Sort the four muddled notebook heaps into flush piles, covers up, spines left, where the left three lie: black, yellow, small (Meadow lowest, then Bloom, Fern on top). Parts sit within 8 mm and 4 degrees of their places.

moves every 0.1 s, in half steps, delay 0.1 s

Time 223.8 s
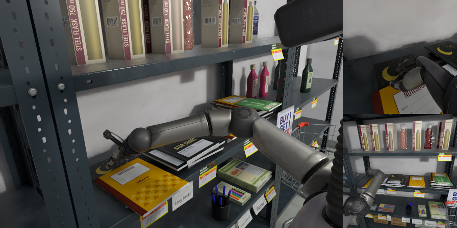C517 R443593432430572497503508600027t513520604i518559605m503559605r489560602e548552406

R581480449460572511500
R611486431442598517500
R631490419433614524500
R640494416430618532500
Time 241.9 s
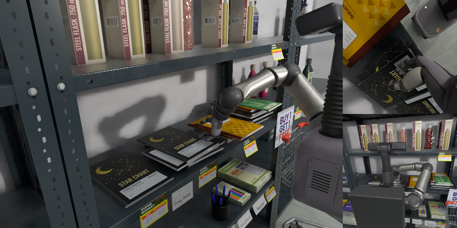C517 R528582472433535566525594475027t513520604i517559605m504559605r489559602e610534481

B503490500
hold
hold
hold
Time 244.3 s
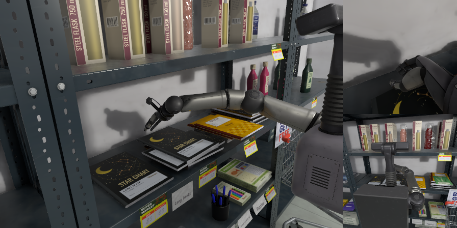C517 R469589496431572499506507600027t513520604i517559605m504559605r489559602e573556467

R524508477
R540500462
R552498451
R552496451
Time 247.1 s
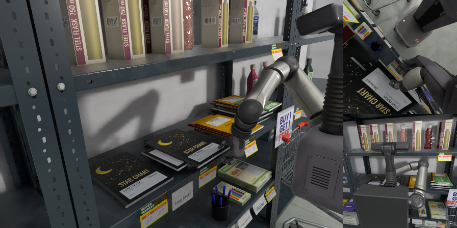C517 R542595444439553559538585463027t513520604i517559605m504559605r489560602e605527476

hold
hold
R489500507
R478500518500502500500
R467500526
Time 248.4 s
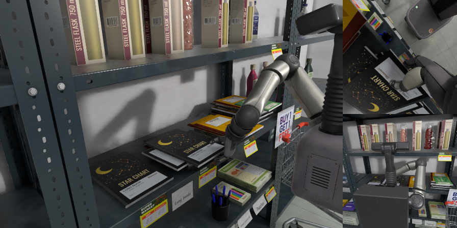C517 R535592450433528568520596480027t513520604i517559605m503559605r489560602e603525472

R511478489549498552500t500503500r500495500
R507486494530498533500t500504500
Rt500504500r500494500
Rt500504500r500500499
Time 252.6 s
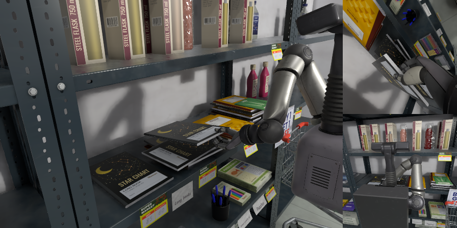C517 R537575448431477569484597517005t513539603i516556605m503557604r490555601e604516456

R496498492 B486541499
B483551499
B482556500
B482556499
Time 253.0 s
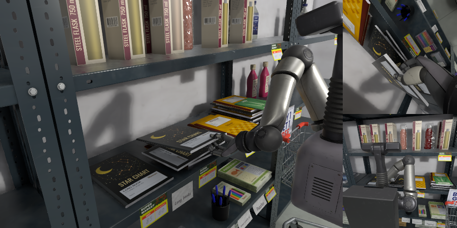C517 R529575433431477569484597517005t513539603i516556605m503557604r490555601e596516441

B484551499
B486542499
B490530500
B495515500
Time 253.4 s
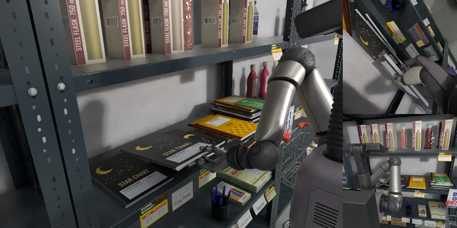C517 R519575412432476569484597517005t513539603i516556605m503557604r490555601e586516421

hold
hold
hold
R499498497501500503500
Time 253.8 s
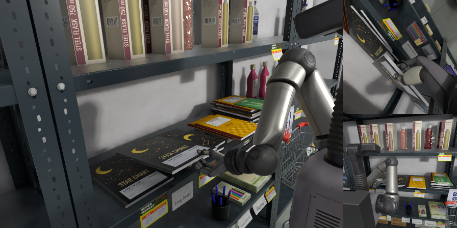C517 R518575410432477569484597517005t513539603i516556605m503557604r490555601e585516417

R498498495
hold
hold
R452498484
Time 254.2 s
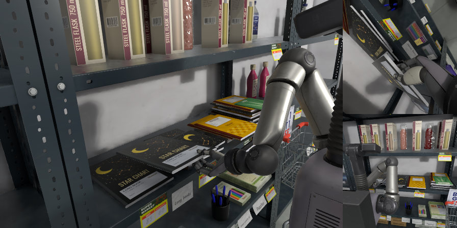C517 R517575409432476569484597517005t513539603i516556605m503557604r490555601e585516417

R406498467
R375500457
R381504460
R420518474498498499500
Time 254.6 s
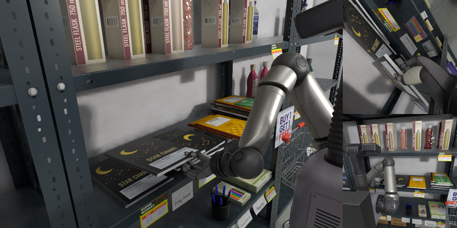C517 R505575406432477569484597517005t513539603i516556605m503557604r490555601e576519413

R460536487497498497500
R489562496492498493500
R498578499490498492500
R500578500490500492500
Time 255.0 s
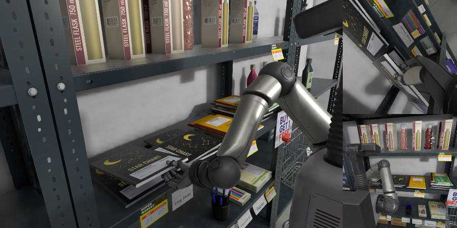C517 R495581402431480570486598514005t513539603i516556605m503557604r490555601e568524410

R500566500492500493500t503528482i501481493r500497500
R502540501
R502518501497500497500t502522487i500486495m501494498r500498499
Rt501508497i499495499m500498500r500499499
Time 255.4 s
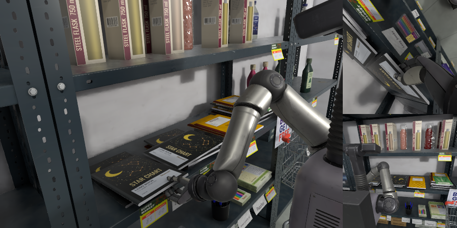C517 R495593403430487570491599509004t513539603i518555605m503556604r489556602e563529410

R501500498t500499500i498501500m500501500r500501500
Rt500497500i499502500m500502500r500502500
Rt500497500i499503500m500503500r500503500
Rt500496500i500504500m500504500r500504500
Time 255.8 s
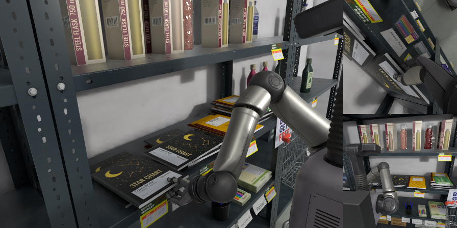C517 R495594403430488570492599508007t513538603i517557605m503557605r489557602e562529411

Rt500486501i500506500m500507500r500506500
Rt500485501i501506500m500507500r500506500
Ri501505500r500505500
Rt500493501i502503500m500502500r500503500
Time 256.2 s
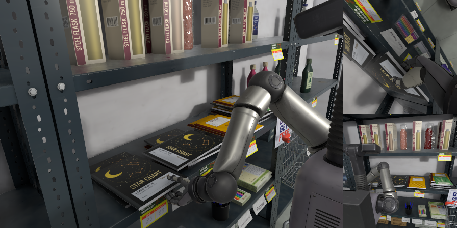C517 R495594402430488570492599508025t513527604i517565605m503565605r489564602e562529411

Rm500499500
Ri501500500m500498500
Rt500499500i500499500m500497500r501499501
Ri500498500
Ri499497500r500498500
Rm500497500
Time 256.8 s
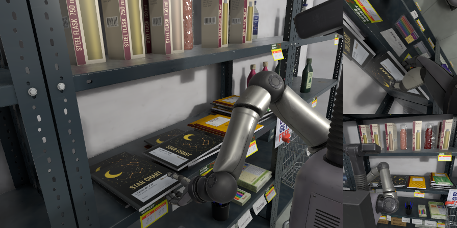C517 R495594402430488570492599508035t513520604i518567605m503566605r490567603e562529411

hold
Rr500499500
hold
Ri500498500
hold
hold
hold
Rm501499500
hold
hold
hold
hold
hold
Rm499499499
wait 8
Rm500500501
hold
hold
hold
hold
hold
Rm501499499
hold
hold
hold
hold
hold
hold
Rm499500500
R500500500499500497500
R499502502491500490500
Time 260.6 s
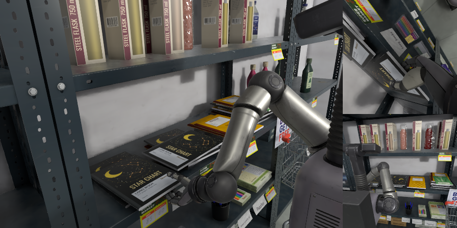C517 R495594403430488570492599508033t513519604i518565605m504565605r490565602e562529411

R497506503481500482500m500499500
R495512507467500468500
R493516508457500456500
R490518509449500447500i501499499
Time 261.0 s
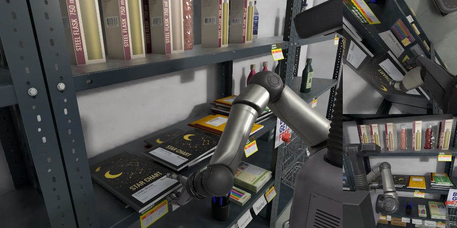C517 R494595403430498571498600502033t513519604i518565605m503565605r490565602e563530415

R488518508448500446500
R490514509455500455500
R493512506466498466500i500499500m500499500r500498500
R503506499480498480500i499498501m500497500r500496500
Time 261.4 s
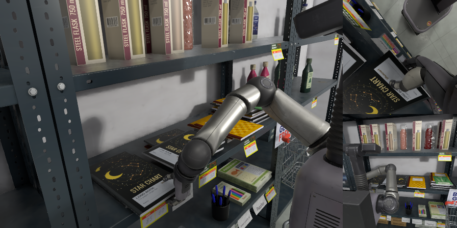C517 R493600405437543565530590470032t513519604i518564604m503565605r490565602e564537427

R511502489i499496501m500495500r500495500
R521500478i499496500
R528500470i500497500m500497500
R530500471
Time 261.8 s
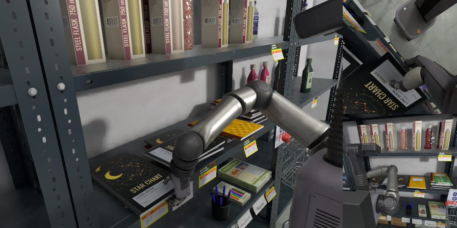C517 R494601403440554559538584462029t513519604i518561605m503561605r490560602e564539429

R526500476
R516498485
hold
hold
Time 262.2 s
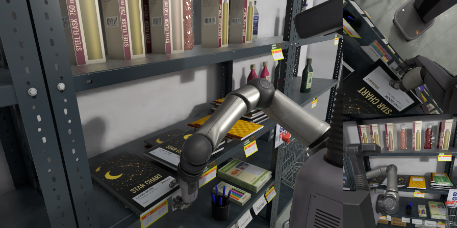C517 R498602399440554560538584462027t513519604i518559605m503559605r490560602e564537428

R501500498
hold
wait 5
R498490478491486490500
R490482458484472481500
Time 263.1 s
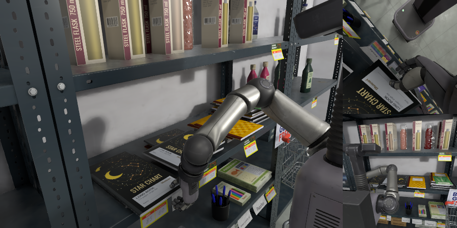C517 R499602399440554559539584462027t513519604i518559605m503559605r490560602e564537428

R469474458478462473500
R447474476478460473500
R441482504484470479500
R446492525
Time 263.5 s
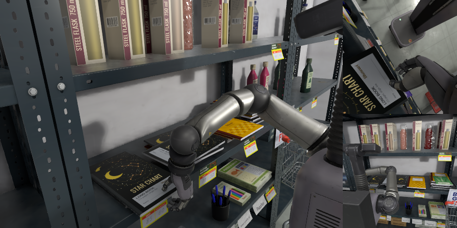C517 R494598392439567542556574463027t513519604i518559605m503559605r490560602e561541428

R453498540
R455500547
R455500547
R459500542i500499500
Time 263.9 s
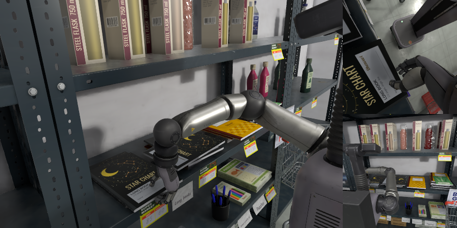C517 R484598399440572535562570464027t513519604i518560605m503559605r490560602e558546427

R467500532
R476498523
hold
Ri500499500
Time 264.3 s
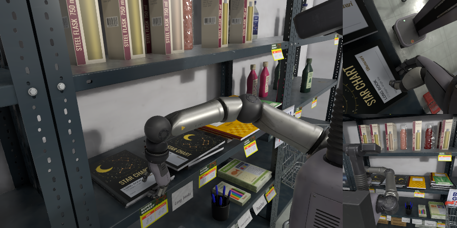C517 R479598404440572535562570464027t513519604i518559605m503559605r490560602e556548426

R505494493
R514484486503502503500
R522464476514514520500
R527444467526526538500
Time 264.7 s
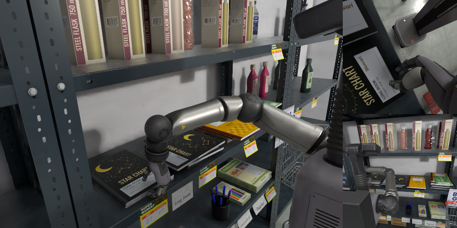C517 R480596404439571536561571464027t513519604i518559605m503559605r490560602e556548426

R529432464538538553500
R526432465542540554500
R517454477532530540500i500501500
R509476488
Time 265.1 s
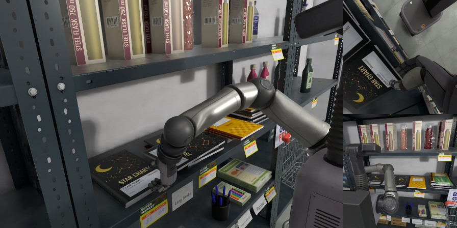C517 R484584399433541562531591473027t513519604i518559605m503559605r490560602e561535421

hold
hold
hold
hold
Re489522517
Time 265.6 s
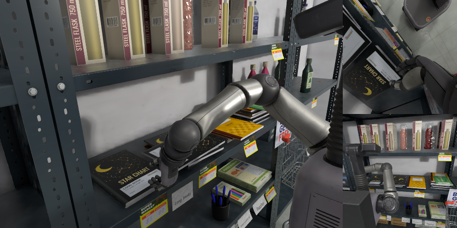C517 R485583398434535566525594476027t513519604i518559605m503559605r490560602e562532417

Re478548535
Re468572546
Re465582542
Re466586534
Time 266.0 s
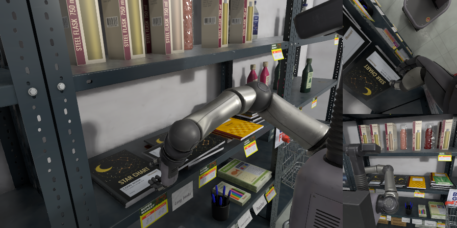C517 R485583398434535566525594476027t513519604i518560605m503559605r490560602e560538422

Re467588524
Re468592516
Re470590506
Re476586502
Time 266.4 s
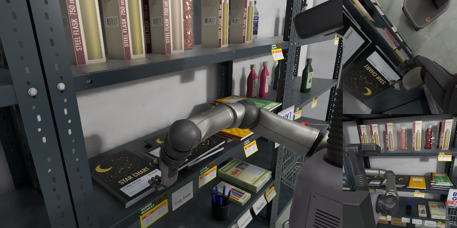C517 R485583398434535566525594475027t513519604i518560605m503559605r490560602e554553427

hold
hold
hold
hold
